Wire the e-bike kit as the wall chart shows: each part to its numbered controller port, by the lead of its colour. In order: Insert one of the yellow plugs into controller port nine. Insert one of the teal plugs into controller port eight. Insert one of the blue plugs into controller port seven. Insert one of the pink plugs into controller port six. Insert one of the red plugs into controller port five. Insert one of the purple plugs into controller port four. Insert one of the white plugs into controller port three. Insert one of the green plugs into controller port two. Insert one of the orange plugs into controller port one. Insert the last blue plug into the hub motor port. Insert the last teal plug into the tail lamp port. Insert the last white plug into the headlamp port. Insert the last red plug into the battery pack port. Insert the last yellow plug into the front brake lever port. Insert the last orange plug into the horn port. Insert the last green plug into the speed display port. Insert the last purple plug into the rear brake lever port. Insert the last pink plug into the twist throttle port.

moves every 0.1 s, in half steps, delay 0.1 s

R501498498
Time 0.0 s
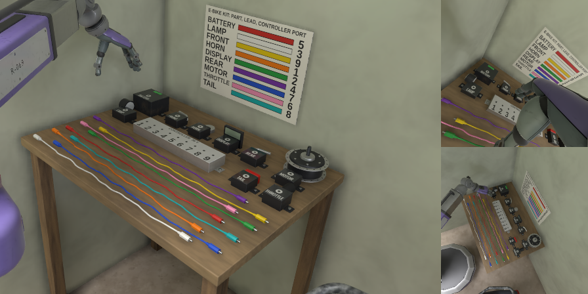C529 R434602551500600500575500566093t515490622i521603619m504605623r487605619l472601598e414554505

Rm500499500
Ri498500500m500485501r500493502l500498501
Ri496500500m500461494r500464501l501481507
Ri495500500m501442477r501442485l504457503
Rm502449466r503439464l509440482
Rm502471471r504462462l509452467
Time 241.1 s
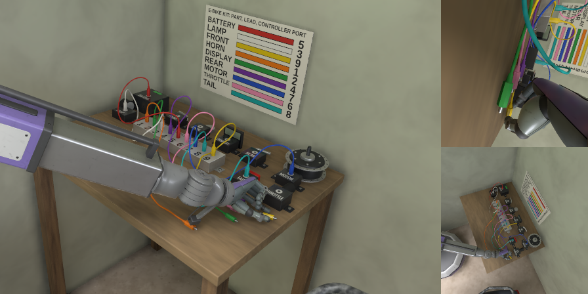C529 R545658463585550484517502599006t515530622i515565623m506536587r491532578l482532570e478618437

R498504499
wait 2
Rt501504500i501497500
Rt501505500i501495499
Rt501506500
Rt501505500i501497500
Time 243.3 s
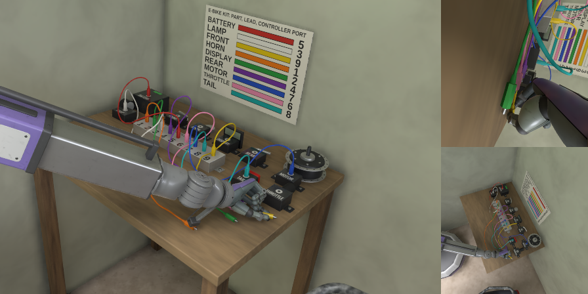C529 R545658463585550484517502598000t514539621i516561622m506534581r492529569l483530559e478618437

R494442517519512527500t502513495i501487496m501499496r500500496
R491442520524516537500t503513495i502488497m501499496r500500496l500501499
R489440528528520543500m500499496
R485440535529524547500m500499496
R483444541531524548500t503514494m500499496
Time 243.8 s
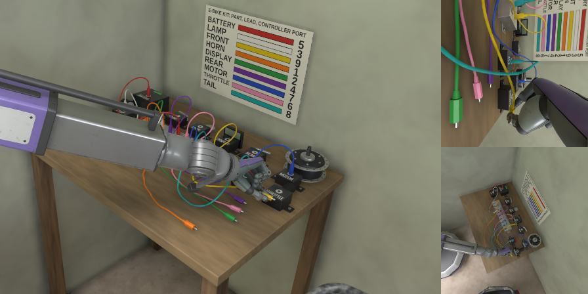C529 R543645468569571486528492596000t514538622i516561622m507533575r492528565l483531556e480601440

R482448544533524548500
R481452546535524549500t504516493i502486496m500500497
R478456548534522551500t504520492i502484495l501500501
R478460550532522550500t504523490i503480494
R477464551533522548500t505525488i504477492
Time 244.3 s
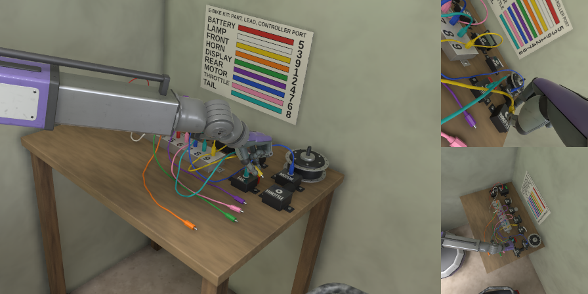C529 R537634480531595499552484584000t514538622i516560622m507532570r492528564l483531556e486584447

R477468553533522548500t506528486i505474490
R475470553535522549500t506531483i505472488
R475474553533522548500
R474476555533522548500
R470476560533522548500t507530484
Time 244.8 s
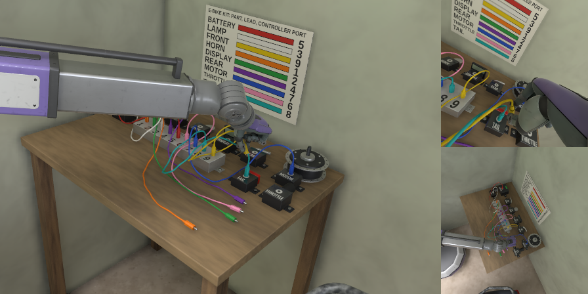C529 R529626494491597524573490567000t513539622i517560622m507532570r492528564l483531556e492578452

R462476574527518540500
R450474597516510522500
R439472617506504508500t509528485i504475490
R434476622t509529484i504474489
R432482625t509526487i504477491
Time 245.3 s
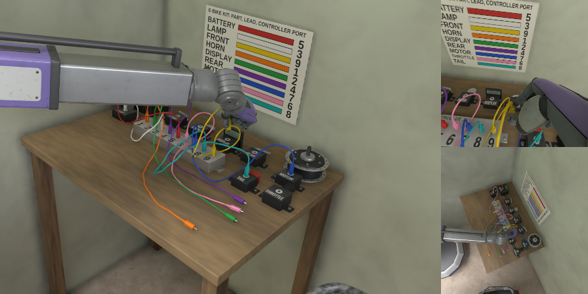C529 R518620517470585543582500557000t512539622i517559622m507532570r492528564l483531556e489576466

R432488625t509529484i505474489
R435494624t509528486i505474490
R432502625t507523489i504479493
R433510623t503521491i503481494l501500500
R434520622t503525488i502476491
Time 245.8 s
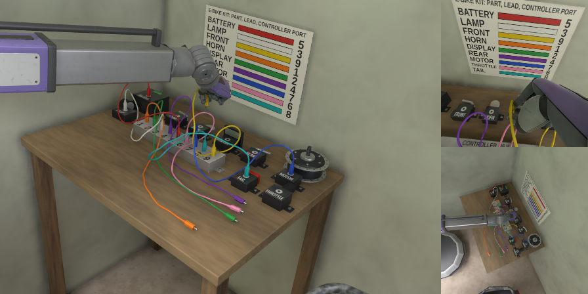C529 R501618549470585543582501557000t515539622i518560622m507532570r492528564l483531556e475574494

R437534616t505528486i501474489
R441552611t507532484i503471487
R449566595t509532483i504469486l500500501
R461572569
R475570540i505470486
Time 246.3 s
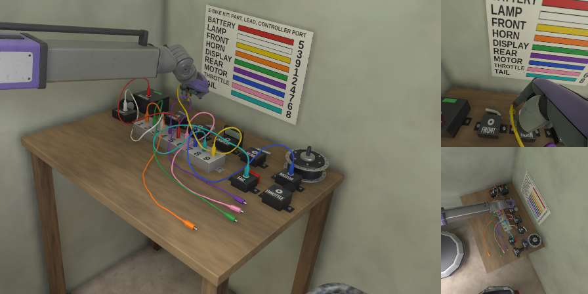C529 R486629578470585543582501557000t509539621i517559622m507532570r492528564l483531556e463584520

R488558519
R494542506t510530485i505472488
R500518500t509523491i503481493r500500498l501500500
R501504496t509517494i502487496
hold
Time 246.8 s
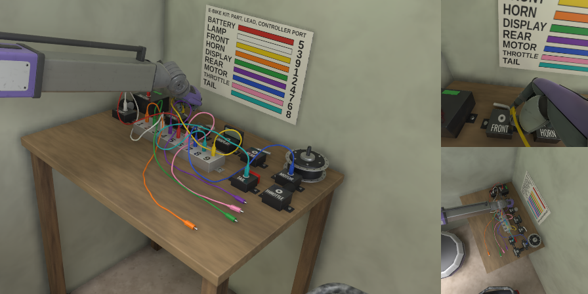C529 R482642584470585543582500557000t507539622i517558622m507532570r492528564l483531556e460595526

hold
hold
hold
hold
hold
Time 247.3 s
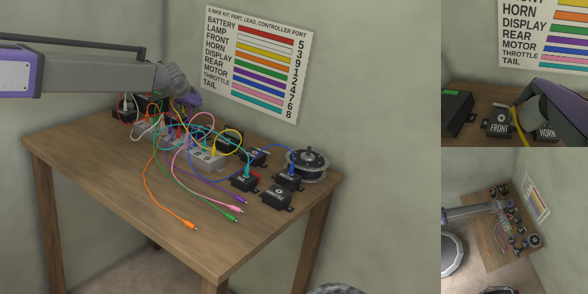C529 R482642584470585543582500557000t510538622i517559622m507532570r492528563l483531556e460595526

hold
hold
hold
hold
hold
hold
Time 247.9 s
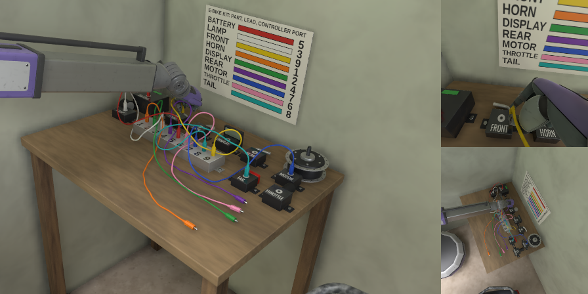C529 R482642584470585543582500557000t510538622i517559622m507532570r492528563l483531556e460595526

hold
hold
hold
hold
hold
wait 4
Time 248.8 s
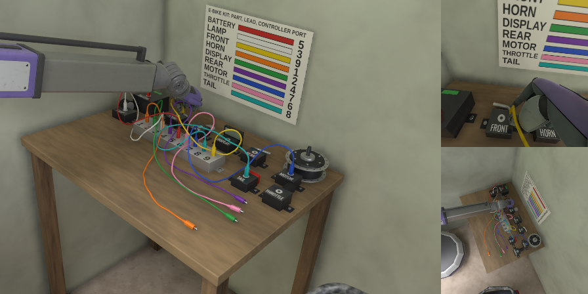C529 R482642584470585543582500557000t510538622i517559622m507532570r492528563l483531556e460595526

hold
hold
hold
hold
hold
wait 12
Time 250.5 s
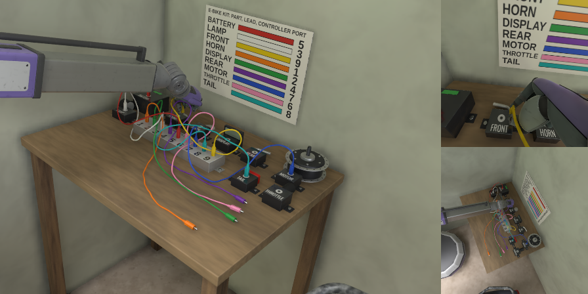C529 R482642584470585543582500557000t510538622i517559622m507532570r492528563l483531556e460595526

hold
hold
hold
hold
hold
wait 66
